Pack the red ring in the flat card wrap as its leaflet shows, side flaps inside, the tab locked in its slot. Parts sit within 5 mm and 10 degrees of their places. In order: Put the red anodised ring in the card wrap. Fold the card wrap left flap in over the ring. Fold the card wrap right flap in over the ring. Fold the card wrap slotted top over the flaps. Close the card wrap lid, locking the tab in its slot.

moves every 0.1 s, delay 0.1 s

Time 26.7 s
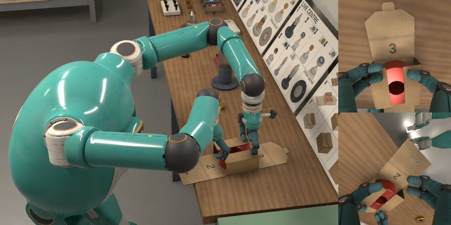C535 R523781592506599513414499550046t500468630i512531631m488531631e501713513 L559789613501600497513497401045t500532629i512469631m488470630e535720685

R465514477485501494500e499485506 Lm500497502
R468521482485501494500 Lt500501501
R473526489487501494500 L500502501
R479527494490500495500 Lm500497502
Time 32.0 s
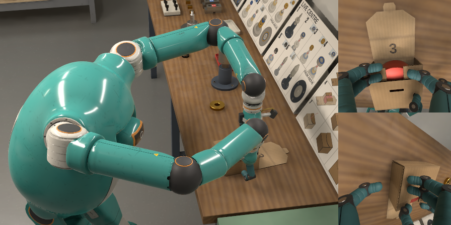C535 R548791591489590542459458581047t500468630i512531629m488531631e503730513 L560787614500600498517498401047t500533631i512469631m488468632e536720685

L519493514502483502500t500499498m500502499
Ri500500503 L521499515503483503500
L522501515504483503500t500499499m500502499
L521503513504483502500
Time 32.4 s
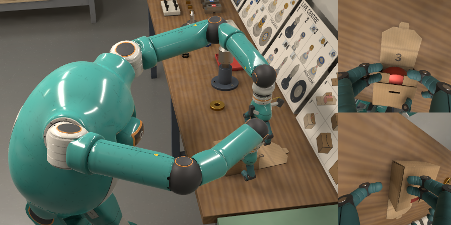C535 R548791591488590542459457581046t500468630i512531629m488531631e503731513 L567783619498600501540502409047t500533630i512469631m488468631e535718685

Ri500500504 L520505512503483502500e503500492
L520509510503483502500
L521512509503483502500
L520515507504483503500
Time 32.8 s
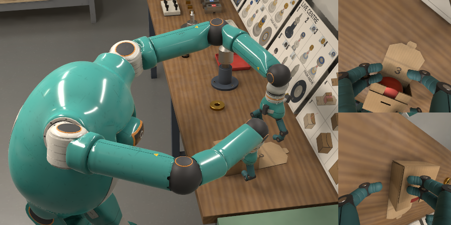C535 R548791591488590542459457581046t500468630i512531630m488531631e503730513 L576785624493600505562508422046t500532630i512469631m488469631e537719681

L521515506504483502500
Ri500500504 L521516505503483502500
L520516506503484502500
L514518505502488501500
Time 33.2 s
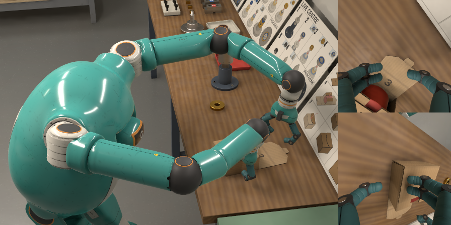C535 R548791591488590542459457581046t500468630i512531630m488531631e503730513 L585791627487599508580515442046t500532630i512469631m488469631e539723674

L508519503502493500500
L504513501501497500500
Ri500501504
hold
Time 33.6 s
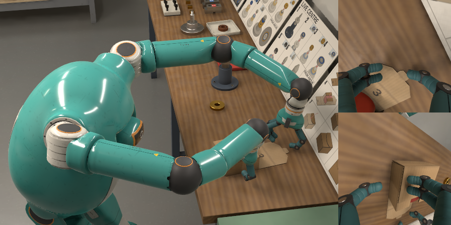C535 R548791591488590542459457581046t500468630i512531630m488531631e503730513 L589798628485598509586518453046t500532630i512469631m488469631e540728669

hold
hold
L501507499
L501512499
L497510498
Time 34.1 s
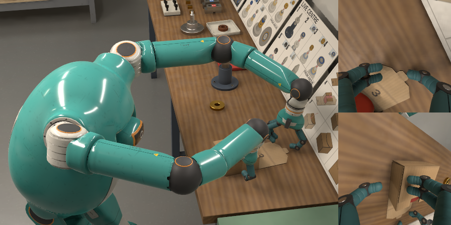C535 R548790591488590542459457581046t500468630i512531631m488531631e503730513 L589799628485599508586517453046t500532630i512469631m488469631e540728669

L492503498
L493496498
L497491499
L502494500
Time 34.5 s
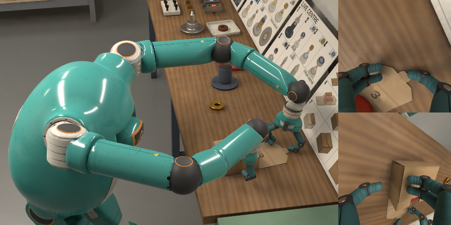C535 R548790591488590542459457581046t500468630i512531631m488531631e503730513 L587800627486599509587517453047t500533630i512469631m488469631e540729670

L505501501
L506508502
L503511501
Ri500501503 L497507499500500499500
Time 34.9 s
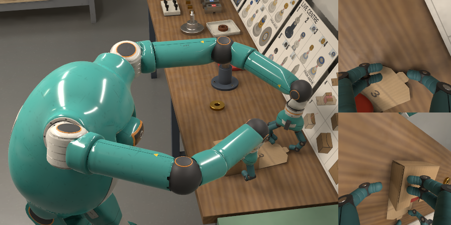C535 R548790590488590542459457581046t500468630i512531631m488531631e503730513 L589800628485599508586517453046t500532630i512469631m488469631e540729668

L492503498499500498500
L493502499496500493500
L496501500493500488500
R499506501 L497501500492500487500t500500501
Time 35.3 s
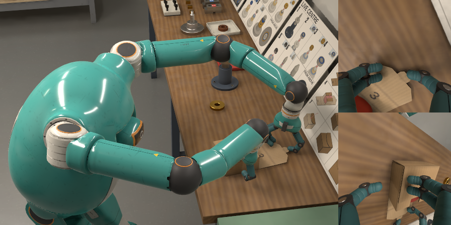C535 R548791590488590542459457581046t500468630i512531630m488531631e503730513 L587801627491599506587511453046t500532629i512469631m488469631e539728674

L497501499493500488500
L496500498i500499501
L494499497499500500500
L493498496502500504500i500497502m500498502
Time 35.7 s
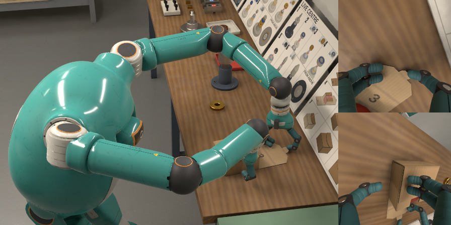C535 R548791590488590542459457581046t500468630i512531630m488531631e503731513 L587801627507600497588492453046t500534631i512471630m488471629e536726685

L491497495503501507500t500496498m500498501
L489498494503501507500i500499500m500499500
L489502494502502506500t500493497i500500499
L489507495502502504500t500493498i500501499
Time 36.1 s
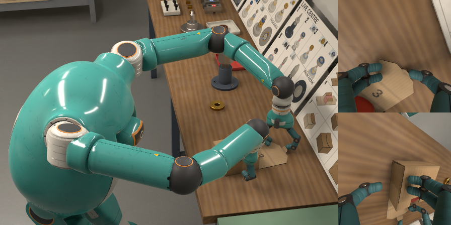C535 R548791590488590542459457581047t500468630i512532630m488531631e503730513 L585799626500600500589500454050t500536630i512468631m488469631e537726682

L494508499t500494499
L497506500
Ri500500503 L499505500t500498500
Lt500500501
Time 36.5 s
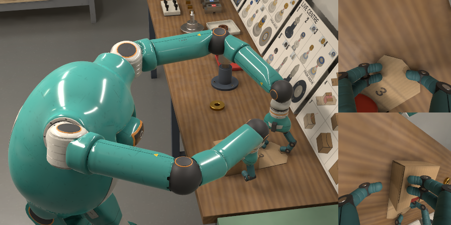C535 R548791590488590542459457581047t500468630i512532630m488531631e503731513 L581801625498600502588503452043t500529628i512469630m488469631e537727681

L501503501m500501500
Ri500499503 L505498502501500503500t500501502
L510493504503500506500t500502502
L514494504504500508500t500502502
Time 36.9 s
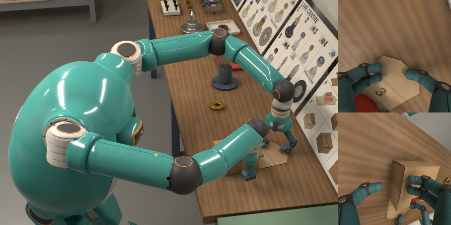C535 R548791590488590542459457581047t500468630i512532630m488531631e503731513 L583800626495600503588506452043t500529628i512469630m488469630e538727680

L513498503505500509500t500502501
L508500502
L503500501
hold
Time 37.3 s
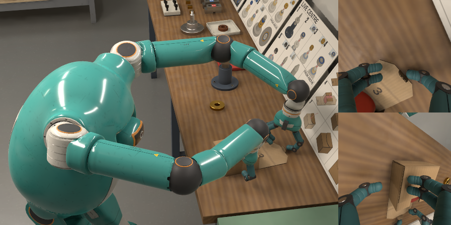C535 R548791590488590542459457581047t500468630i512532630m488531631e503731513 L587799627485599508587517453045t500531630i512469630m488469630e540728670

hold
hold
hold
L501501500500500501500
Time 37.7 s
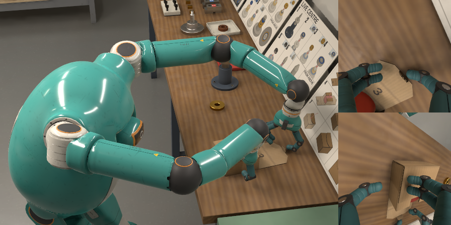C535 R548790590488590542459457581046t500468630i512531630m488531631e503730513 L587799627485599508587517453045t500531630i512469630m488469630e540728671

R497506501 L500503500501500502500
R494506500 L498507500502500503500
R493506499 L495508500
L491504498
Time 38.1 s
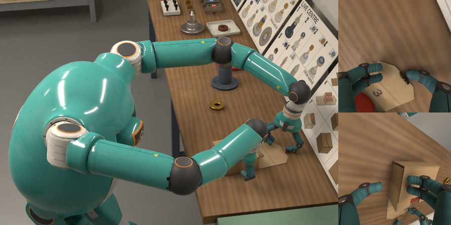C535 R547790590488590542459457581046t500468630i512531630m488531631e503730513 L586800627483598510586520453045t500531629i512469630m488469630e540729669

Ri500500503 L490500498500500501500t500501500
L495496499
L497492498
L498487498t500498500
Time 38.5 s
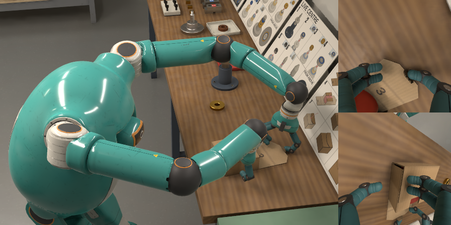C535 R547790590488590542459457581046t500468630i512531630m488531631e502730512 L584799627482598510586520454048t500534630i512469630m488469630e540728671

L497485497e500489500
L496486497t500497500
L493484495500498500500
L489478493500493501500t500496499
